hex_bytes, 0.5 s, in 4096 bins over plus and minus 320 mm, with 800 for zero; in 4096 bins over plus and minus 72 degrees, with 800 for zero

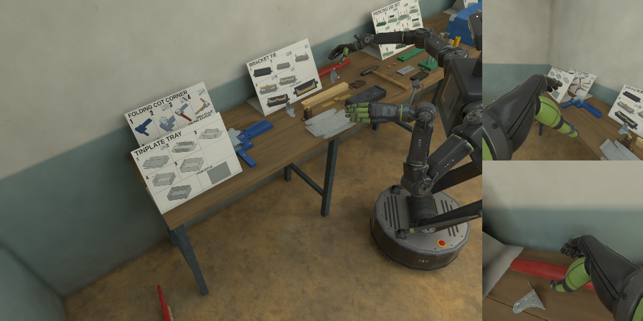R 481 1098 1941, -61 74 -29, -50 -7 86, 68, tips 15 5 124, 21 88 126, 4 88 125, -12 89 121, -28 91 108. L 381 824 1064, -50 55 67, 86 43 29, 96, tips 15 12 123, 21 -106 124, 4 -106 125, -13 -107 122, -28 -104 102. Base. Camera 1172, -7 70 71, 100 9 0

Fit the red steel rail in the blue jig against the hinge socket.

7EB80A8317F68038105AE7FF8218008007EC8008007DF8008007E08008007DF807800800800800800800000800800800800800800800800800800800800800800800800800800
